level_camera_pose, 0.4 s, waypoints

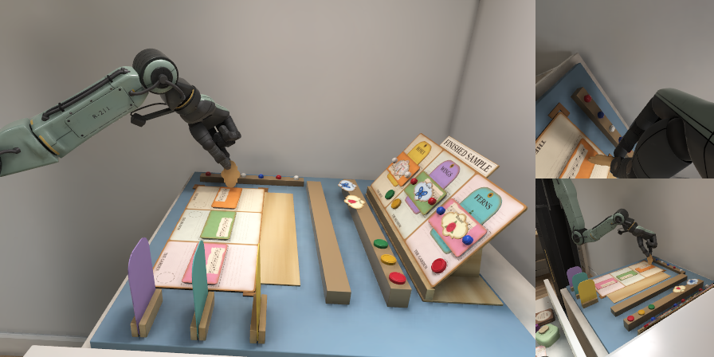R -84 279 807, 52 85 -10, 18 1 98, 0, tips 20 40 148, 23 57 149, 8 53 82, -13 50 73. Camera 378, 1 37 93, 100 -4 0
R479570452552585490518501598000t500500500i500500500m500500500r500500500

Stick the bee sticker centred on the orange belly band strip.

R479570451551585492519498598000t500502500i501498499
